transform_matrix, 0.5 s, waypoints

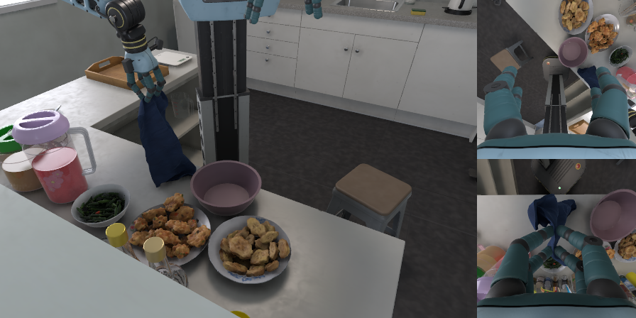R 260 -289 291, -9 9 -99, 71 71 0, 0, tips 18 -8 131, 19 7 131, -19 3 131, -19 -12 131. L 495 -5 535, 0 0 -100, 0 -100 0, 112, tips 19 66 131, 19 -66 131, -19 -66 131, -19 66 131. Camera 1120 -270 678, -77 21 -60, 27 96 -1
right matrix: -0.703 0.705 -0.093 0.260 0.699 0.709 0.094 -0.289 0.132 0.001 -0.991 0.291; gripper: 0.000; thumb: 0.018 -0.008 0.131; index: 0.019 0.007 0.131; middle: -0.019 0.003 0.131; ring: -0.019 -0.012 0.131
left matrix: 1.000 0.001 -0.003 0.495 0.001 -1.000 0.002 -0.005 -0.003 -0.002 -1.000 0.535; gripper: 0.112; thumb: 0.019 0.066 0.131; index: 0.019 -0.066 0.131; middle: -0.019 -0.066 0.131; ring: -0.019 0.066 0.131

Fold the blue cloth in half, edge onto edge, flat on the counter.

right matrix: -0.699 0.705 -0.119 0.203 0.702 0.708 0.077 -0.347 0.139 -0.030 -0.990 0.220; thumb: 0.019 0.019 0.114; index: 0.019 -0.032 0.102; middle: -0.019 -0.032 0.102; ring: -0.019 0.026 0.105
left matrix: 1.000 0.001 -0.001 0.495 0.001 -1.000 0.001 -0.005 -0.001 -0.001 -1.000 0.535
